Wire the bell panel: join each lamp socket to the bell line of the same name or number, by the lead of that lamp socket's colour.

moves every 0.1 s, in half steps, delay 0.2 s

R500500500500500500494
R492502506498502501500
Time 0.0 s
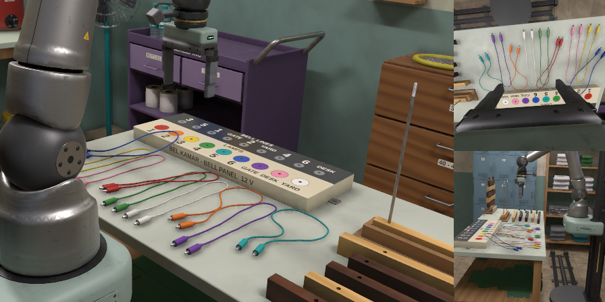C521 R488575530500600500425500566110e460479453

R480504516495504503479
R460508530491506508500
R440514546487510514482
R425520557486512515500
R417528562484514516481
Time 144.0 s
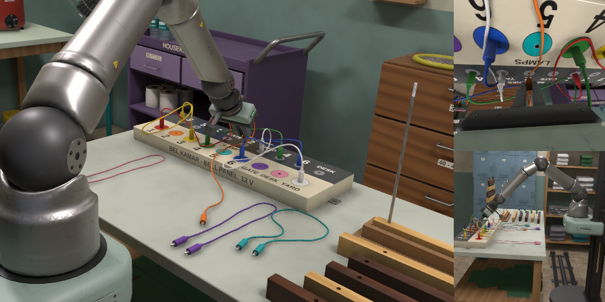C521 R522623598533574558413499549011e471519504

R485502520
R486502522499500498500
R485500520
R489496512
R497492502
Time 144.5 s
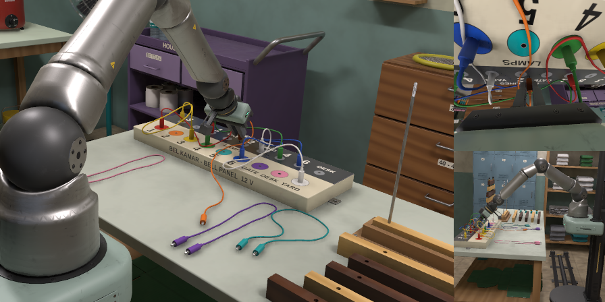C521 R519624603533574558413500549011e468522507

R508490490
R517488479
R519490475
R517494479
R509498489
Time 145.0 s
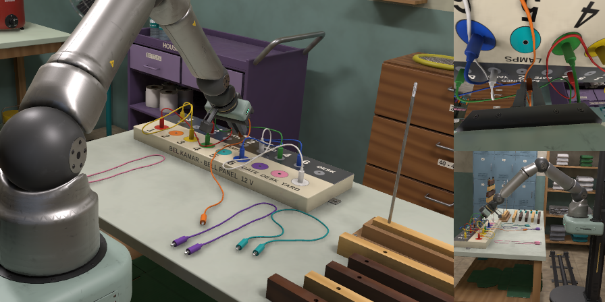C521 R520621601533574558413500549011e467520506

hold
R502500499
hold
hold
hold
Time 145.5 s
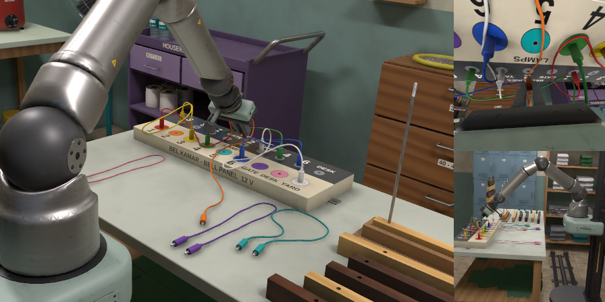C521 R522621598533574558413500549011e470518504

R502506496
R505512494
R502512499
R495510506
R489506515
R486502519
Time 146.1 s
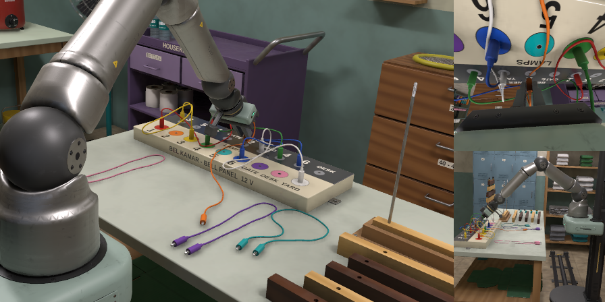C521 R523623598533574558413500549011e471519504

R483502521
R485500520
R489496515
R496494505
R506490491
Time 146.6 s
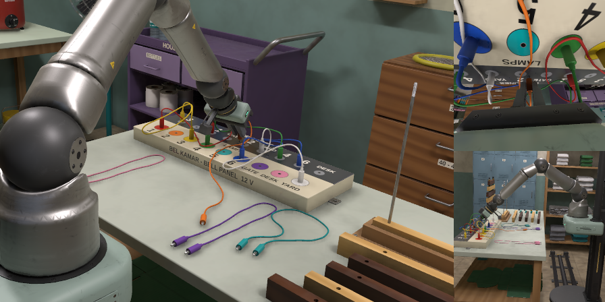C521 R519624603533574558413500549011e467522507

R515486480
R519488478
R515494480
R508498487
R504500495
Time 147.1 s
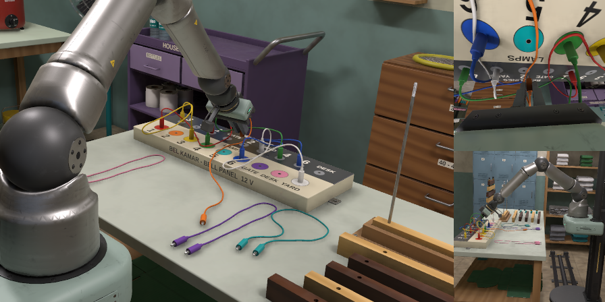C521 R521621600533574558413500549011e469519505

hold
hold
hold
R500510500
R500520500
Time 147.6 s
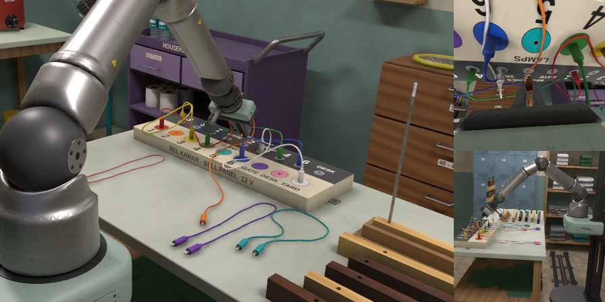C521 R522621598533574558413500549011e470518504

R499524498
R499520498
R499520498
R499524498
R499528498
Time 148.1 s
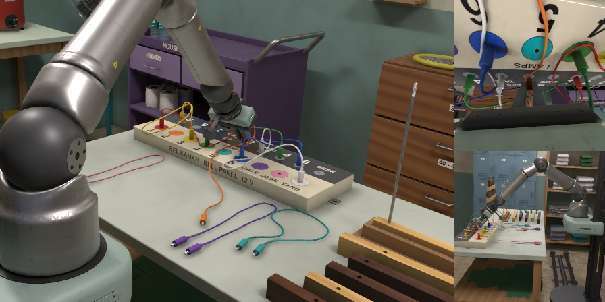C521 R522625598533574559413500549011e471520505

R499532498
R499530498
hold
R499516498
R499502498
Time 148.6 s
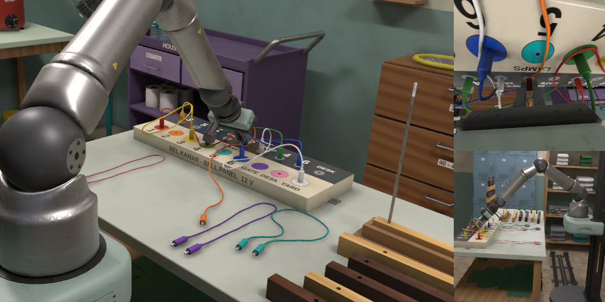C521 R522626599534572560413500549011e471521506

R499498498
hold
hold
R498506497
R497512495
R498518497
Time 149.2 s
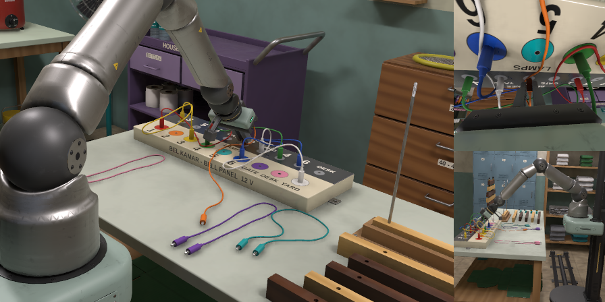C521 R523626599533574558413500549011e471521506

R498524497
R498530497
R498534497
R498534497
R498530497
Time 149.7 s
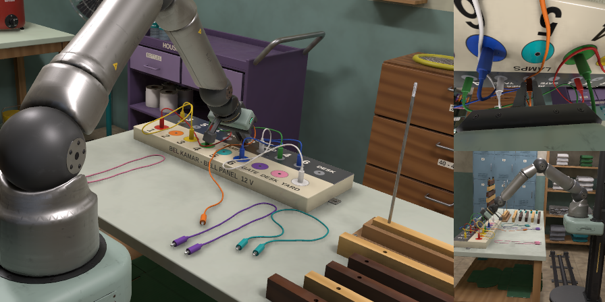C521 R522626599534572560413500549012e471522506

R498516497
R498500497
R499498496
R499496496
hold
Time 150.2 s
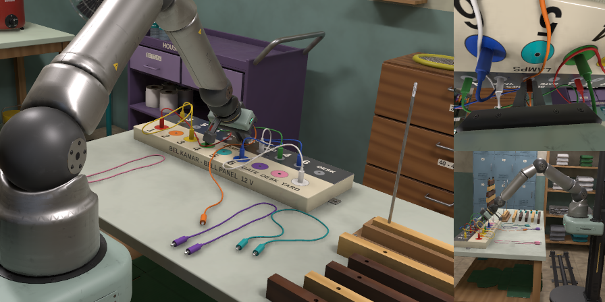C521 R522626599534573559413500549011e471521506

hold
R498494497
R498490497
R497484499
R494480502
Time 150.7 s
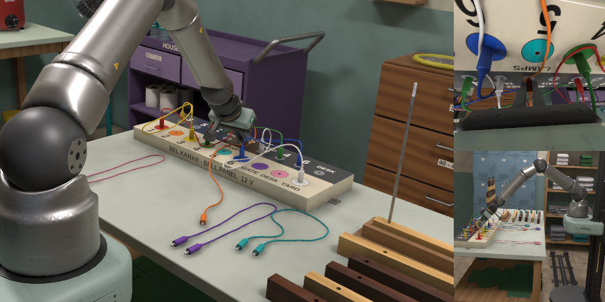C521 R522626599533574559413500549011e471521506

R493478505
R492490506
hold
R498500501
hold
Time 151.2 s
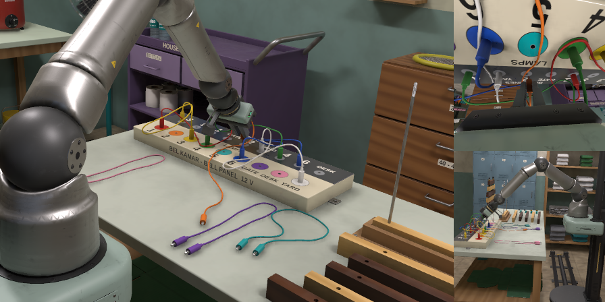C521 R521623599533574558413500549011e469520505

hold
hold
R502504499
R505508497
R511506488
R516502481
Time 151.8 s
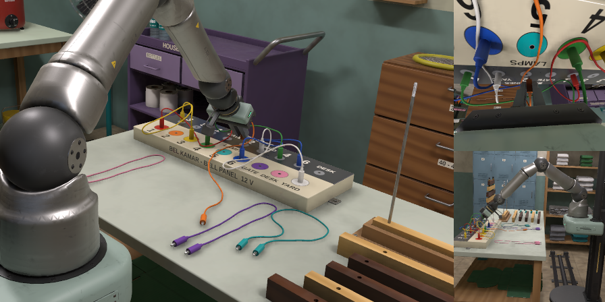C521 R521623599533574558413500549011e469520505

R520500479
R518500480
R516500481
R514500485
R503500498
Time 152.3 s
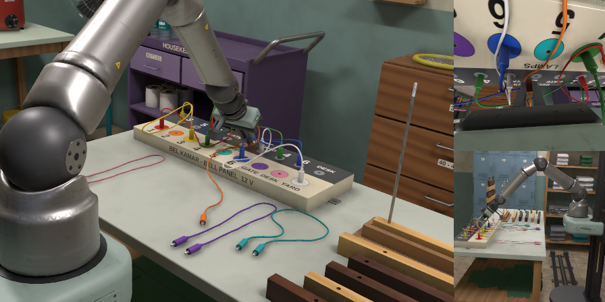C521 R526624595533574558413500549011e474518503

R490500510
R483500517
R482500520
R484498519
R486498515
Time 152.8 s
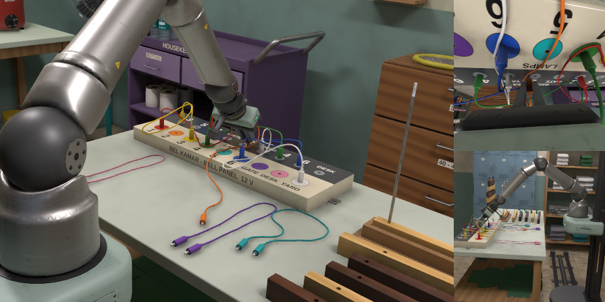C521 R524624596533574558413500549011e473518503

R493500507
hold
R501500502
hold
hold
hold
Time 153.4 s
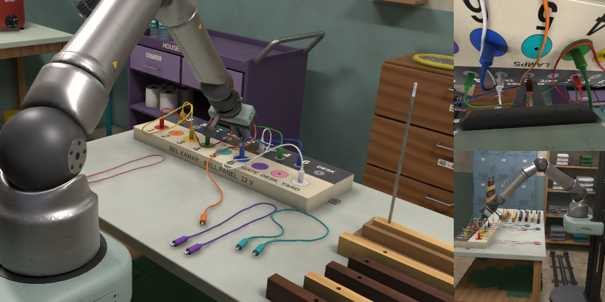C521 R522624599533574558413500549011e470520505

hold
R499502498
R499508498
R499514498
R499518498
R499524498
R498530497
R498530497
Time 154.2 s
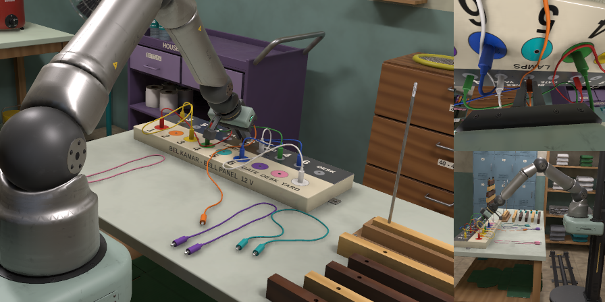C521 R522625598534573559413500549011e471521505

R498526497
hold
R497510499
R497498499
R497494499
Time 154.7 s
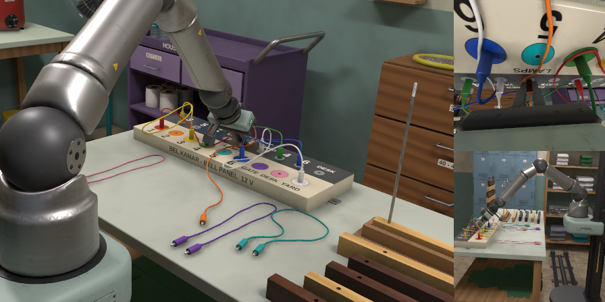C521 R522627598534572560413500549011e471522506

hold
hold
R499498498
R500502500500500500513
R500504500
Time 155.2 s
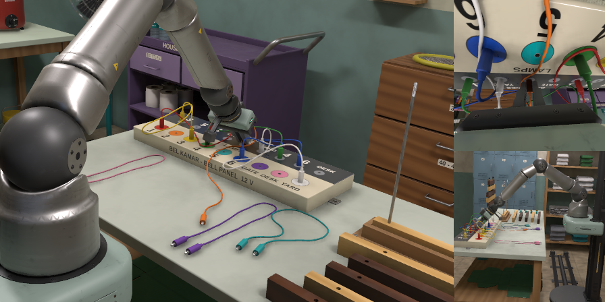C521 R522627599533574558413500549011e471522506

hold
R500500500
hold
hold
R496486491
R492470481
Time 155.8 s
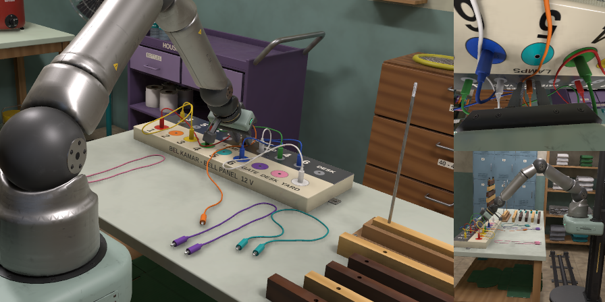C521 R522627599533574558413500549024e471522506

R486452466495498503500
R483442454488496508500
R482440442479494512500
R479448437471490515500
R480458432467490515500
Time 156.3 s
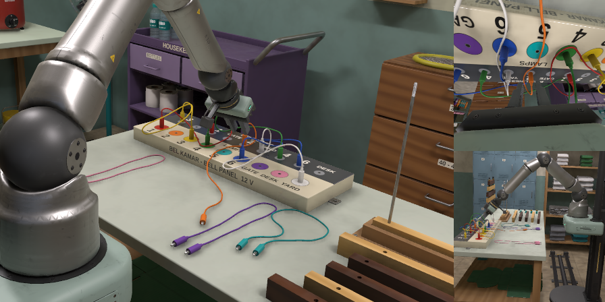C521 R519616590529579554412500548024e470512499

R482462428467490515500
R479470427465488517500e500472468
R481476423464488515500
R481482423464490515500
R482486420464490515500
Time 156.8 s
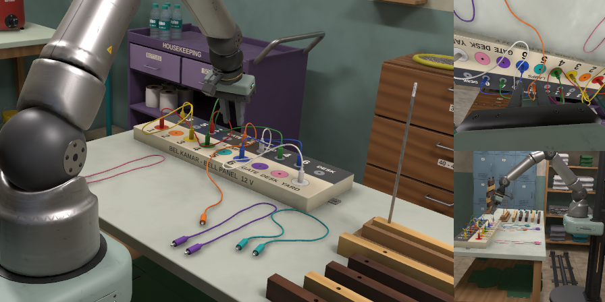C521 R513605571512595530408500538024e471500487

R482492420465488512500
R480496419464488511500
R482500418462490512500
R483506419462490512500
R483512419462488509500
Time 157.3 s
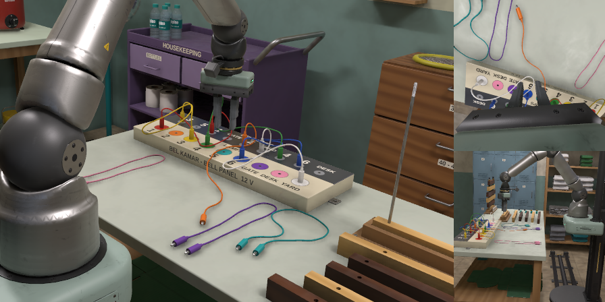C521 R508602549500600498404500528024e471496482

R483518419464488508500
R484524421464490508500
R487530424461490507500
R487538431463490506500
R487546436463490506500
